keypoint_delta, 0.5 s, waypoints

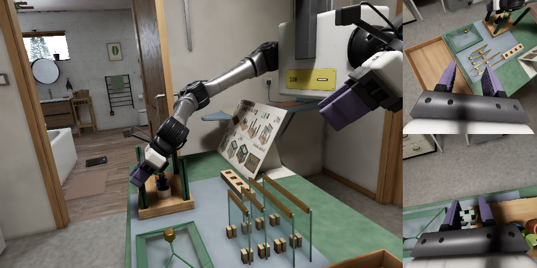R -218 304 679, -68 71 -17, -24 0 97, 36. L 198 88 383, -71 64 29, 38 1 92, 53. Camera 450, -2 26 96, 100 9 0

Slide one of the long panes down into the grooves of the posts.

R528457501500501501500501501 L500500500499500500500500500
